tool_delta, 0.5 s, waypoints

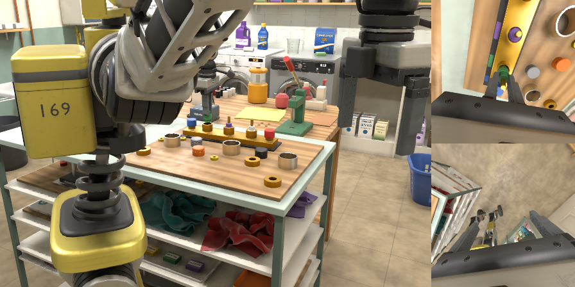R 213 168 511, 0 100 0, 33 0 -95, 110. L -30 369 1365, 0 100 0, -39 0 -92, 20. Base. Camera 482, 0 34 94, 100 0 0

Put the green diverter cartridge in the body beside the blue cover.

R500500500 L500501518500500500480 B500500500
